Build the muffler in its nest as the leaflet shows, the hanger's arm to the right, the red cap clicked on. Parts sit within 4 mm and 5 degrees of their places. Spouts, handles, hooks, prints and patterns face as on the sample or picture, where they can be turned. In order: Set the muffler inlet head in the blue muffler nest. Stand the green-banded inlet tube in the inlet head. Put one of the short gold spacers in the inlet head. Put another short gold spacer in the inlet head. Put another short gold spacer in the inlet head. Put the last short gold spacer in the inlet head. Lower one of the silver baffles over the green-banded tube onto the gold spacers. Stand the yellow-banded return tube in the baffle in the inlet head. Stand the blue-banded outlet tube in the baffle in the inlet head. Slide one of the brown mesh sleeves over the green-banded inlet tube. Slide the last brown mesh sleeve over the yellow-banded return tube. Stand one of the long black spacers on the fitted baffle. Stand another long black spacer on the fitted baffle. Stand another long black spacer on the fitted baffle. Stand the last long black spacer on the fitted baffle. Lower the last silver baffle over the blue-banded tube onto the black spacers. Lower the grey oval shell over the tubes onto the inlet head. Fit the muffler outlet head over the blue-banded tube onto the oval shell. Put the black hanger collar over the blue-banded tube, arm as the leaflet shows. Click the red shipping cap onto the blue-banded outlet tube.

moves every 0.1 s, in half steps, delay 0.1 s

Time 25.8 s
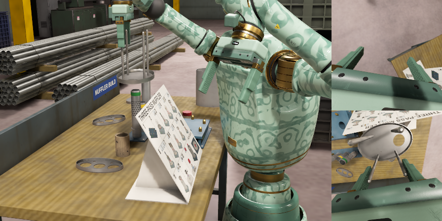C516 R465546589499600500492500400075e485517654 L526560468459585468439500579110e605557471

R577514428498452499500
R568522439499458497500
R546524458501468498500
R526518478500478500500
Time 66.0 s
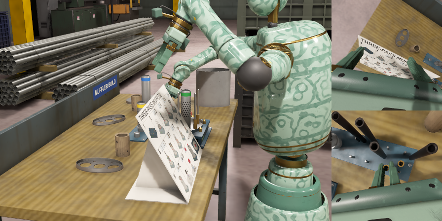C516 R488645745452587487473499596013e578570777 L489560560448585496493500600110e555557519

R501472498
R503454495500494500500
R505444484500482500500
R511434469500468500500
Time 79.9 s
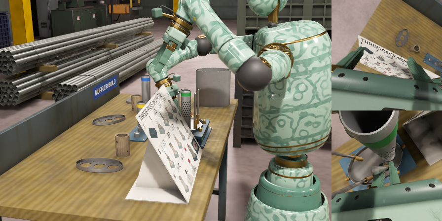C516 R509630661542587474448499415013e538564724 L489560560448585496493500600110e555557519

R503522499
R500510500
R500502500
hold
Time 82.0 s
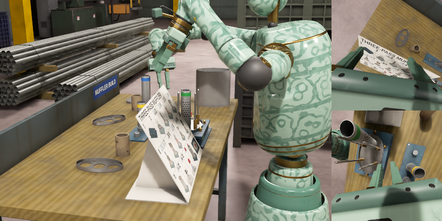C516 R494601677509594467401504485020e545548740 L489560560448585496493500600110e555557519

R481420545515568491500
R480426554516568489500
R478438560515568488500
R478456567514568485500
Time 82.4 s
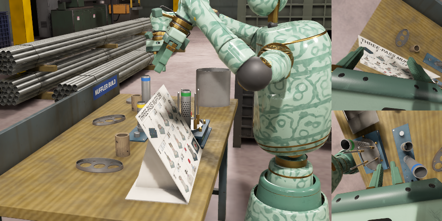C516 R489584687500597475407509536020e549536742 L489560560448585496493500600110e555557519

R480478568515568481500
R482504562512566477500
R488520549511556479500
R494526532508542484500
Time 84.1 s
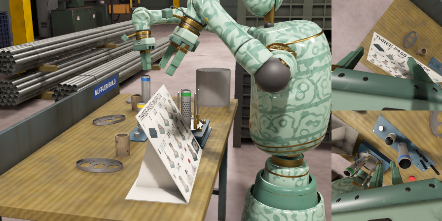C516 R474585688510599486441517579020e532534730 L497560546449585489480500598110e568557513

B518494573
B518493577
B519493580
B519493580
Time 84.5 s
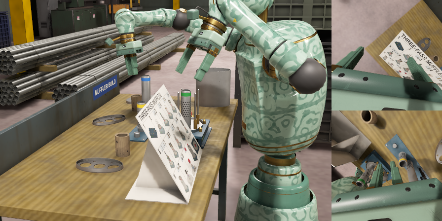C516 R461585659513599488425517564020e510534713 L514560525453585479460500591110e590557509

B519493580
B518493578
B517494573
B516494568
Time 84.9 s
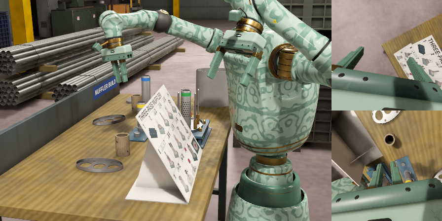C516 R455585625515599492412517545020e489534688 L537560507459585468439500579110e616557509

B515495561
B513495554
R500500500 B510496545
B508497535
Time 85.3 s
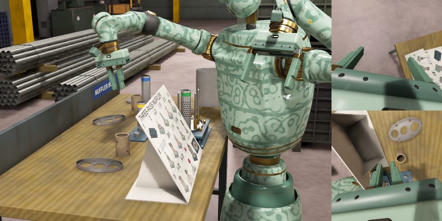C516 R455585597516599495406517528020e477534666 L559560497465585461425500567110e635557514

B506498524
B503499513
hold
hold
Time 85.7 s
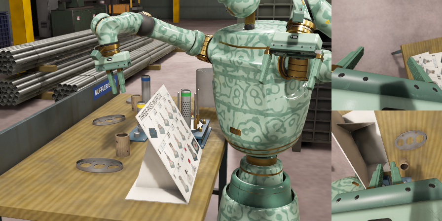C516 R457585585517599496404517520020e474534656 L568560493469585458420500561110e643557517

hold
hold
hold
R491510511500500500496
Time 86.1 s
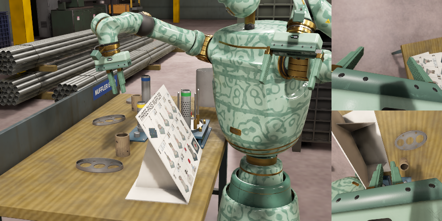C516 R457585586517599496404517520020e474534656 L568560494469585458420500561110e643557517

R478524519
R466550528
R461572532
R461584535
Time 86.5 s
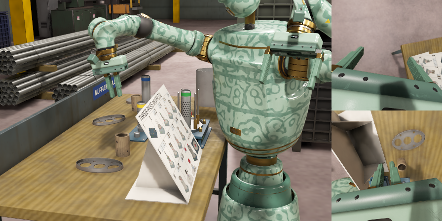C516 R453590589517599496404517520016e472537658 L568560494469585458421500561110e643557516

R463588531
R473592523
R483592515
R501584503
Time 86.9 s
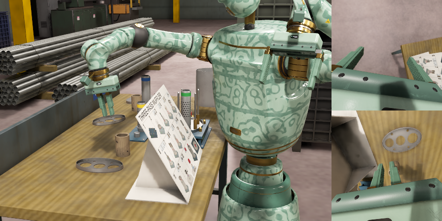C516 R445609595517598496404517520016e467547662 L568560494469585458421500561110e643557516

R516570489
R526554481
R531546477500502500500
R537550472
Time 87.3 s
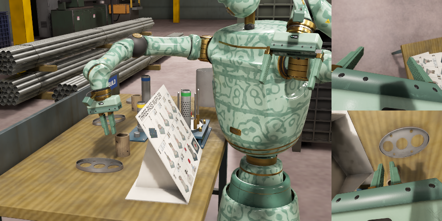C516 R448625594517599496404517521016e467556661 L568560494469585458420500561110e643557516

R544560469
R536556473
R522542483
R509522494
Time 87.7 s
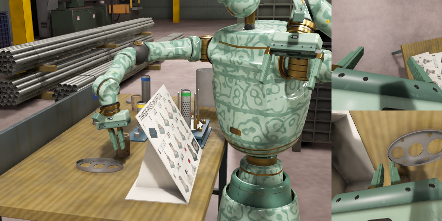C516 R455637588517598496404517521016e468563656 L568560494469585458420500561110e643557516

hold
hold
hold
R500514500499500502500
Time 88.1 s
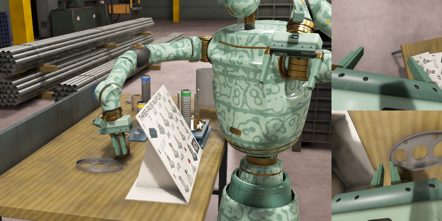C516 R457640587517598496404517521016e469565655 L568560494469585458420500561110e643557517

R500532500
R500544500
R500544500
R502538501
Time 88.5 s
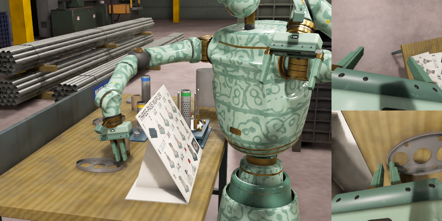C516 R456647586516599496404517521016e469568654 L568560494469585458420500561110e643557516

R502526501
R499514502
R499504502
hold
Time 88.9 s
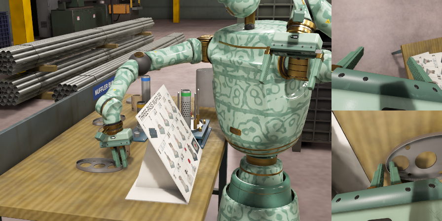C516 R456652587516599496404517521016e470572653 L568560494469585458420500561110e643557516

hold
R500498500500500500484
hold
hold
hold
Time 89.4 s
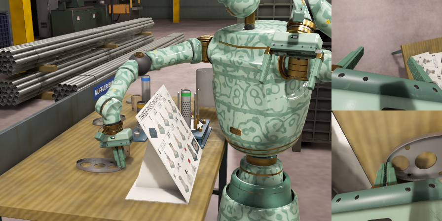C516 R456652586517599496404517521004e470572653 L568560494469585458420500561110e643557516

R502496501
R502480501502498501500
R501456503501492503500
R506430509499474502500
R514410516500458500500
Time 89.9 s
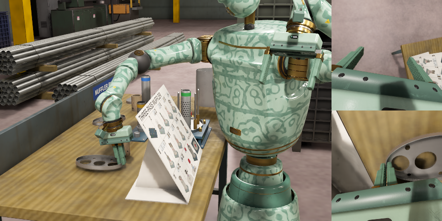C516 R456648587516599496403517519004e469569654 L568560494469585458420500561110e643557516

R520396520500448500500
R525392523501444498500
R528390527503442499500
R527392529502442501500
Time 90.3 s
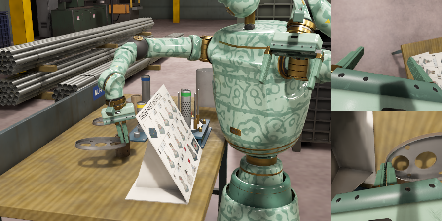C516 R460628591516599502403517484004e468555658 L568560494469585458420500561110e643557516

R528392530500444500500
R529392533501444498500
R531394534501442498500
R533396533500442500500
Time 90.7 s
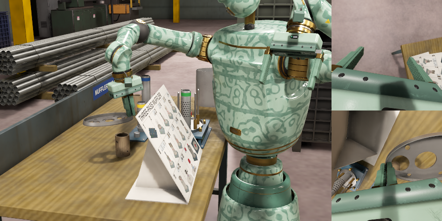C516 R466605597514599509417517446004e469540663 L568560494469585458420500561110e643557516

R537400535500442500500
R541404540500442500500
R551414547500442500500
R559424552500442500500
